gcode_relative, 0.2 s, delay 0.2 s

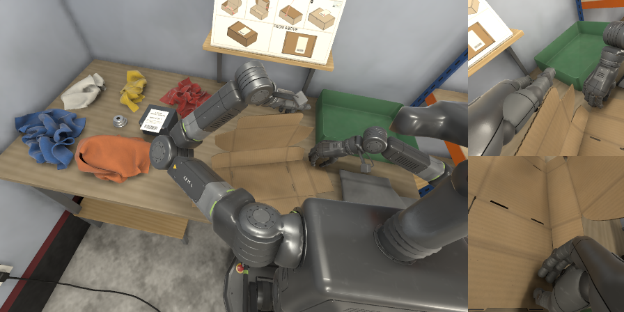R 426 -48 18, 5 3 -100, 15 99 3, 15, tips 15 32 124, 21 62 125, 4 62 125, -12 63 122, -28 65 110. L 399 153 259, -7 -25 -97, -86 50 -7, 0, tips 64 -96 80, 23 -81 104, 5 -84 111, -13 -79 106, -31 -69 91. Base. Camera -66 286 734, 56 1 -83, 11 -99 6

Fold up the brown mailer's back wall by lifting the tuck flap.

T1 G91 G1 X0.0 Y0.0 Z0.0 A0.0 B0.0 C0.0 S18.7
T1 M100 (thumb) -0.1 -1.4 0.7
T2 G91 G1 X-27.8 Y-0.6 Z-6.3 A-2.5 B3.4 C-6.7 S0.0
